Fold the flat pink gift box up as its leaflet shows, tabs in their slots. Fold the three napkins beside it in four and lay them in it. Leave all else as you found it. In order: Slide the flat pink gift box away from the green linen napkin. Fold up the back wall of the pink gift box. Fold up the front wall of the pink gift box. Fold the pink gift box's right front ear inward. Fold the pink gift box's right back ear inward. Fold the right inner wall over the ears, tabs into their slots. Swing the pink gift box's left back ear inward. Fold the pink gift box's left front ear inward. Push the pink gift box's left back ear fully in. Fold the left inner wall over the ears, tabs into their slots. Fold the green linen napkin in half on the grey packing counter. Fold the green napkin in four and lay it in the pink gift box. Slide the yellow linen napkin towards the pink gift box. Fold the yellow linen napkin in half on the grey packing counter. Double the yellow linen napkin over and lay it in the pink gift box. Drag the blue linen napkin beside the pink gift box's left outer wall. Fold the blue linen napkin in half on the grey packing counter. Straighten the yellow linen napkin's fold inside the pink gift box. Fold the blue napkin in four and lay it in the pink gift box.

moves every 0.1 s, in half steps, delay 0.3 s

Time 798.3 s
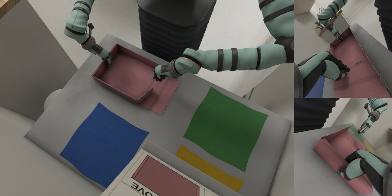C568 R448692371500600500586500449003t511534602i516549605m502550605e434651453 L516679344500600500598500479000t510462602i520461604m502458606e609616334

L539508548
L526514537
L518524527
L511538519i500498501
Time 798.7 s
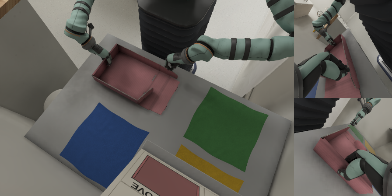C568 R448692371500600500586500449003t511534602i516549605m502550605e434651453 L527680356500600499598500478000t511462602i520461605m502458606e619616339

L507534512
L504514506
Lt500500499
L499498502
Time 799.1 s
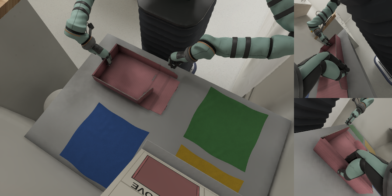C568 R448692371500600500586500449003t511534602i516549605m502550605e434651453 L530687361500600500598500478000t511462602i520460605m502458606e621621343

hold
L496498494
L490498480
L484496470500502500500
L480496463500506500500t499500501m500501500
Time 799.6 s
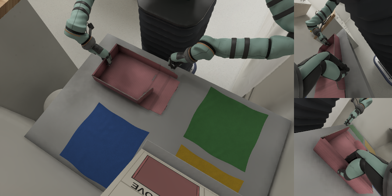C568 R448692371500600500586500449003t511534602i516549605m502550605e434651453 L530688360500600500598500478000t511462601i520459605m502458606e620621342

L476498464500508500500
L470498465500508500500
L463496471500506500500i499500500
L458496477500506500500i499501500
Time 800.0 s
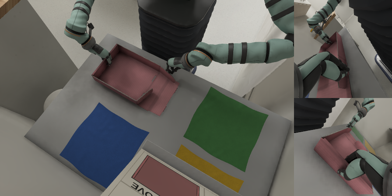C568 R448692371500600500586500449003t512534602i516550605m502549605e434651453 L525688352500600500597500474000t511462602i520459605m502458606e615618338

L454498484500508500500m500501499
L454498493498508499500
L454498502498508499500
L453496510500508500500
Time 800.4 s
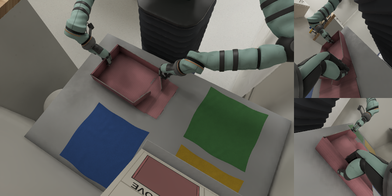C568 R448692371500600500586500449003t512534602i516550605m502549605e434651453 L516688347500600500595500469000t510462602i519459605m502458606e606619333

L456496516499506502500
L463498522499506502500
L470498525500506500500
L475498528500506500500
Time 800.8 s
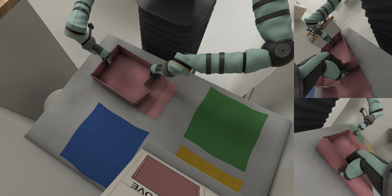C568 R448692371500600500586500449003t512534602i516550605m502549605e434651453 L506688348500600500593500463000t510462602i519460605m502458606e596621332

Rt503528484 L481496524500506500500
L488496521
L495498515500502500500
L498498508
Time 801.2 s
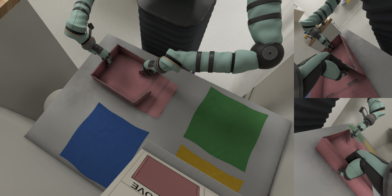C568 R448692371500600500586500449003t512534602i516550605m502549605e434651453 L500688353500600500591500459000t510462602i519460605m502458606e590623331

hold
hold
L494498486500508500500
L490498471500514500500m500501500
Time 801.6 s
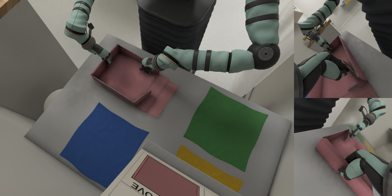C568 R448692371500600500586500449003t512534602i516550605m502549605e434651453 L499688355500600500591500458000t510462602i519459605m502458606e588624331

L501496467
L514496467
L527498468t500500499
L533498474m501501499
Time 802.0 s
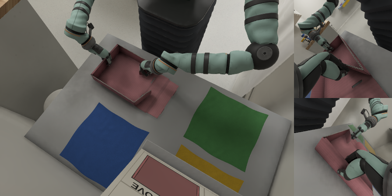C568 R448692371500600500586500449003t512534602i516550605m502549605e434651453 L498688350500600500588500453000t510462602i519459605m502458606e587622330

L533498478
L532498485
L529498490t500499500
L527498495
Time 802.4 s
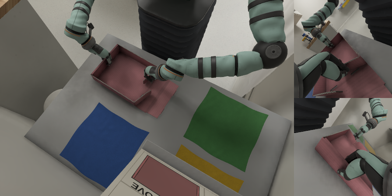C568 R448692371500600500586500449003t512534602i516550605m502549605e434651453 L505688344500600500588500453000t510462601i519459605m502458606e592620330

L525496499
L522496495i499501499
L513498469
L500498440
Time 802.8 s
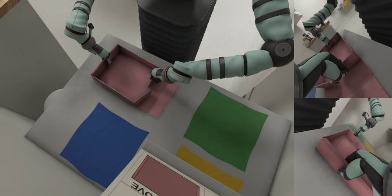C568 R448692371500600500586500449003t512534602i516550605m502549605e434651453 L511688342500600500588500453000t510462602i519459605m503458606e598618331

L478498427i500501500
L460496427
L448496443
L445496462497500501500
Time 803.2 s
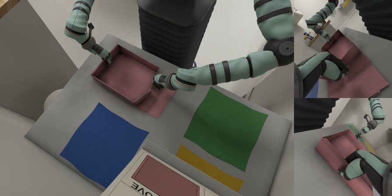C568 R448692371500600500586500449003t512534602i516550605m502549605e434651453 L511688330500600501588500453000t510462602i519459605m503458606e596618330

L458498490
L470498516
L473496532
L471496537
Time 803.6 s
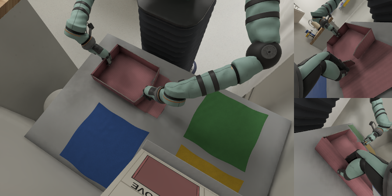C568 R448692371500600500586500449003t512534602i516550605m502549605e434651453 L500688322500600500588500452000t510462602i519459605m503458606e584620329

L464498536
L462498532
L464496523
L469496514
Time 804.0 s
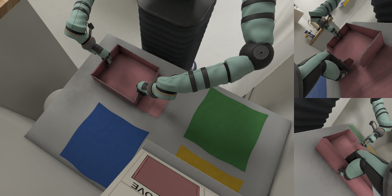C568 R448692371500600500586500449003t512534602i516550605m502549605e434651453 L493688329500600500588500453000t510462602i519459605m503458606e580621329

Rt502528484 L481498506
L496498503
L517498497
L534498490
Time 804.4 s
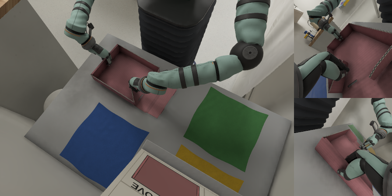C568 R448692371500600500586500449003t512534602i516550605m502549605e434651453 L486688332500600500588500453000t510462602i519459605m503458606e574621330

L537496485
L534496481
L530498479
L524498478
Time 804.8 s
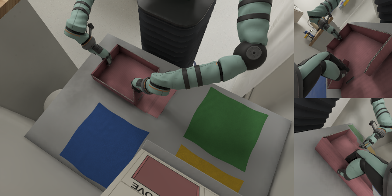C568 R448692372500600500586500449003t512534602i516550605m502549605e434651453 L492688330500600499588500453000t510462602i519459605m503458606e579621329

L517496479
L514498480
L512498479
L510498480i499502499
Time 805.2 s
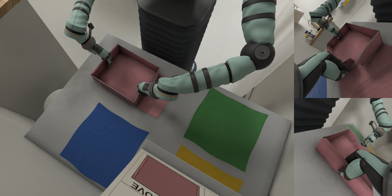C568 R448692371500600500586500449003t512534602i516550605m502549605e434651453 L497688325500600500588500453000t510462602i519459605m503458606e583621329

L506498487
hold
hold
hold
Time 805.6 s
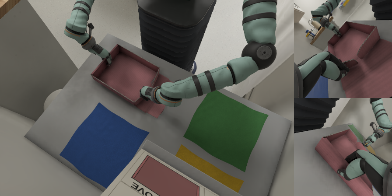C568 R448692371500600500586500449003t512534602i516550605m502549605e434651453 L499688321500600500588500453000t510462602i519460605m503458606e583621329

hold
L492496516i500501500e493494496
L483496530
L479498534
L473496533t499500500
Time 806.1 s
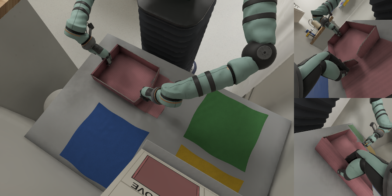C568 R448692371500600500586500449003t512534602i516550605m502549605e434651453 L498688322500600500588500452000t510462602i519459605m503458606e583620329

L467496531
L464498527
L463498520
L465498512
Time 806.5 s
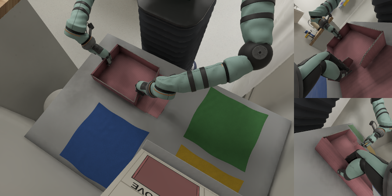C568 R448692371500600500586500449003t512534602i516550605m502549605e434651453 L492688329500600500588500453000t510462602i519459605m503458606e579620329

L470498507
L476496504
L486496502
hold
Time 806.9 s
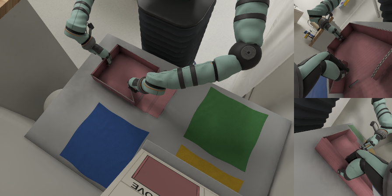C568 R448692371500600500586500449003t512534602i516550605m502549605e434651453 L484688332500600500588500453000t510462602i519459605m503458606e572621330

hold
hold
hold
hold
Rt501528484i500478489m502486492 Li499502499
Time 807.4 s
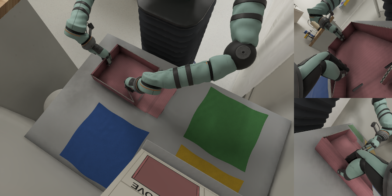C568 R448692371500600500586500449003t512534602i516550605m502549605e434651453 L482688332500600500588500452000t510462602i519459605m503458606e570622330

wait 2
Ri498480491
hold
Li500501500
Ri498479490m501487493
hold
Lt500500499
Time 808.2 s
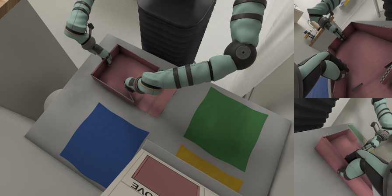C568 R448692371500600500586500449003t512534603i518550605m503549605e434651453 L482688332500600500588500453000t510462602i518460605m503458606e570622330

hold
hold
hold
hold
Lt500499500
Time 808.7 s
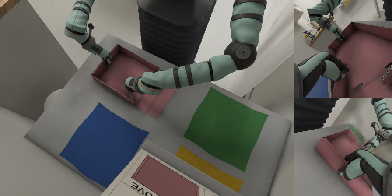C568 R448692371500600500586500449003t512533603i520549605m501549604e434651453 L482688332500600500588500452000t510463601i519460605m503458606e570622330

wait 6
Rt502528484
hold
hold
hold
hold
hold
Ri497478489m503486492
hold
hold
hold
hold
hold
Li500502499
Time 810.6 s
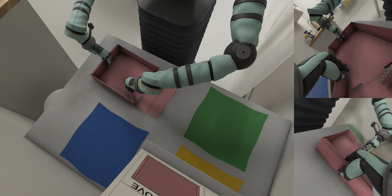C568 R448692372500600500586500449003t512533603i517549605m500549604e434651453 L482688332500600500588500453000t510463601i519460605m503458606e570622330

hold
hold
Li499501500
hold
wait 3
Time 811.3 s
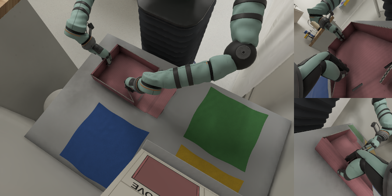C568 R448692372500600500586500449003t512533603i517549605m500549604e434651453 L482688332500600500588500453000t510463601i518459605m503458606e570622330

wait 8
Rm504485492
hold
hold
Rt501528484m500488494
Rm499489495
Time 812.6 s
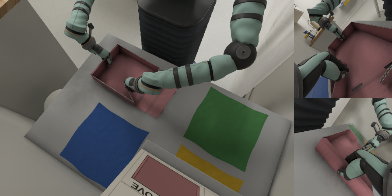C568 R448692371500600500586500449003t512533603i517549605m505549604e434651453 L482688332500600500588500453000t510463601i518460605m503458606e570622330

Li500501500
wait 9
Lt499500500
Rt502528485m499488494
hold
hold
hold
L517498502
L532498498
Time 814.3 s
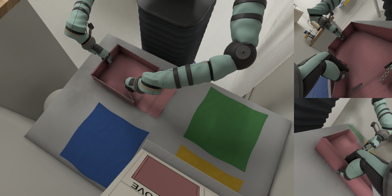C568 R448692371500600500586500449003t512533603i517549605m504549605e434651453 L482688332500600500588500453000t510463602i518460605m503458606e570622330

L542496492
L545496486
L538498481
Rt503529484 L534498476
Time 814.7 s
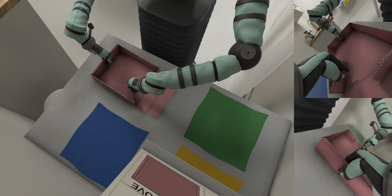C568 R448692371500600500586500449003t512533603i517549605m504549605e434651453 L488688331500600499588500453000t510463602i518460605m503458606e576621330

L528498474
L527498477
L539498502
L556498527e554486500
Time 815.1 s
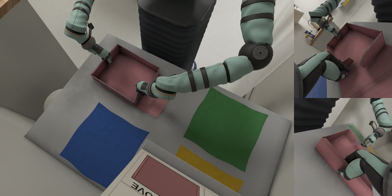C568 R448692371500600500586500449003t512533603i517549605m504549605e434651453 L496688325500600500588500452000t510463602i518460605m503458606e582621329

L560496550
L551496563
L533498565
L515498556
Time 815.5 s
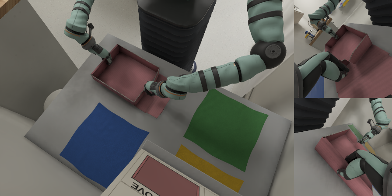C568 R448692371500600500586500449003t512533603i517549605m504549605e434651453 L507688330500600499588500453000t509463602i518460605m503458606e593618330

L488498539
L465498521
L456498516
L459498520
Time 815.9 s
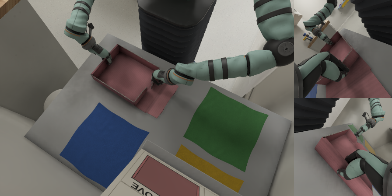C568 R448692371500600500586500449003t512533603i517549605m504549605e434651453 L510688341500600499588500453000t509463602i518460605m503458606e597618330

L464496527
L471496532
L476498535
L482498531t500500499
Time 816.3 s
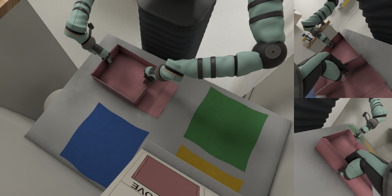C568 R448692371500600500586500449003t512533603i517549605m504549605e434651453 L501688346500600500588500452000t509463602i518460605m503458606e589620330

L490496524
L495496520
hold
hold
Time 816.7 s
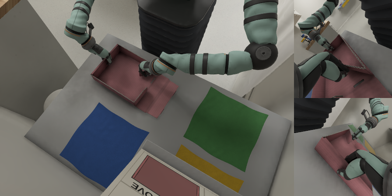C568 R448692371500600500586500449003t512533603i517549605m504549605e434651453 L497688352500600500588500453000t510464601i518460605m503458606e585622330

hold
hold
hold
hold
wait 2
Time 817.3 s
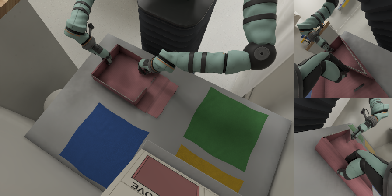C568 R448692371500600500586500449003t513533603i517549605m504549605e434651453 L496688353500600500588500453000t510464601i518461605m503458605e585623330

Rt504529484
L501498503
Lm500502499
Lt500499500
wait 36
Li500501500
hold
hold
hold
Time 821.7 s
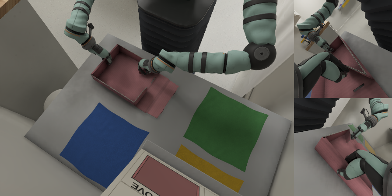C568 R448692371500600500586500449003t513533603i517549605m504549605e434651453 L496688353500600500588500453000t509464601i518461605m502459605e585623330

hold
hold
Rt505529483
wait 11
Lt500498500
hold
L505498494
L514498476
L523498467
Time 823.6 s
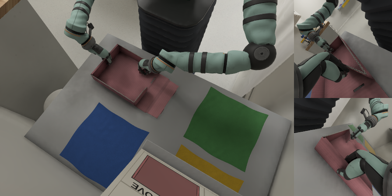C568 R448692371500600500586500449003t513533603i517549605m504549605e434651453 L496688353500600500588500453000t509463601i518461605m502458605e585623330

L527496467
L533496469
L536498476
L536498482
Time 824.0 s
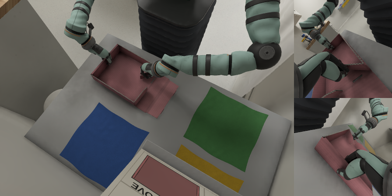C568 R448692371500600500586500449003t513533603i517549605m504549605e434651453 L501688347500600500588500452000t510463602i518460605m502458605e589621330

L535498488
L530496488502500501500t501500500i500501500m501501500
L525490481503498504500t500504501i500497501m501498500
L523486471503498508500t500510501i500493501m500494500
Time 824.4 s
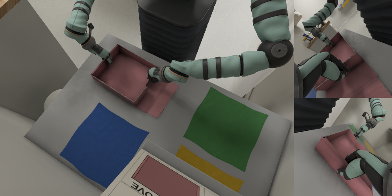C568 R448692371500600500586500449003t513533603i517549605m504549605e434651453 L509688342500600500588500453000t510463602i518460605m502458605e596619330

L525486468504498511500t500514501i500487502m499490501
L525488468505498512500t501508501i500490501m500494500
L526490466507496512500t501508500i500489500m501492499
L527492467507496512500t501502501i500493499m501496499
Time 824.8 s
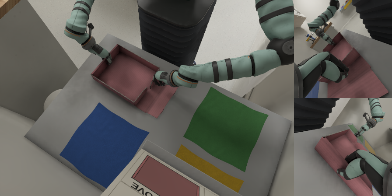C568 R448692371500600500586500449003t513533603i517549605m504549605e434651453 L514686336494600502588506454004t510471603i518456606m503453606e603617332

L529496468506494514500t501507501i500490498m500492500
L531498468507492517500t501502501i500495499m500497500
L533500469507492517500t501507500i500492499m500493500
L532500471506492519500t501503500i500496500m500496500
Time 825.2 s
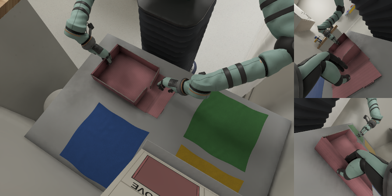C568 R448692371500600500586500449003t513533603i517549605m504549605e434651453 L520685329484598507589518457020t511478603i518446606m503445605e610619335

L531500473506492519500t501508500i500492500m500491500
L525502477507492517500t501503501i500496500m500496500
L516502481507494517500t501507501i500493500m500493500
R501500503499500497500 L509504487507494517500t501503501i500496500m500497500
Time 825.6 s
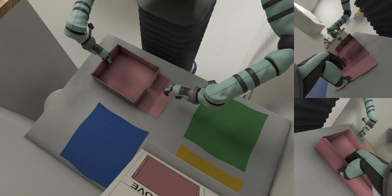C568 R448692371500600500586500449003t513533603i517549605m504549605e434651453 L526685322470595512588532464033t512484604i518438605m503438605e616623341

R498500504496500494500 L501504489507494517500t500506500i500494500m500494500e495542524
R498500504495500493500 L495504493505494518500t500503500i500497500m500497500e489546526
R498500504493500492500 L493508496503494517500t500505500i500495500m500495500e484540523
R496500505494500490500 L490510497504496515500e480536519
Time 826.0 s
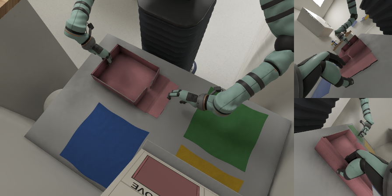C568 R448692371503600498586497449003t513534603i517549605m504549605e434651453 L528686318457589515584546471045t513490605i518432605m503432605e616630346

R496500505494500490500 L487510498505496513500t500504500i499496500m500496500e476534517
R498500504494500490500 L485508499504496511500t500504500i499497500m500496500e477530515
R498498504493500492500 L484508501504496511500e478526514
R498498504495500493500t503528484i499477488 L489506504503498508500e484520510
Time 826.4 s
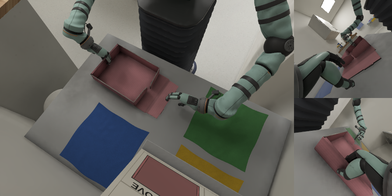C568 R448692372509599494586489449003t514534603i517550605m504549605e435652455 L526688317446582517579557475054t513494605i518427605m503427605e612639350

R499498502497500496500 L496500505
hold
Ri498479489
hold
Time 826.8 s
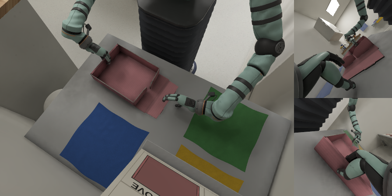C568 R447692372514598490585483450003t514534603i518550605m505549605e435653456 L523690317441579518576561478060t513497605i517425605m503424605e609643353

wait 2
R500500504 L500496500
hold
L499496502
hold
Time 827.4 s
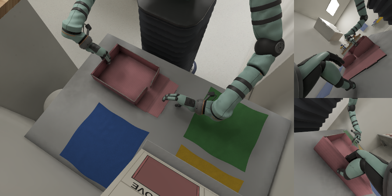C568 R447692372514599490585483450003t513534602i518550605m505550605e436653456 L523690317441579517576561478060t513497605i517425605m503424605e609643352

hold
R498498504496500494500
R498498504492500489500
R498498504490500488500t504527485i498478489m499486493
R498498504493500488500
R498498504493500488500m500488493
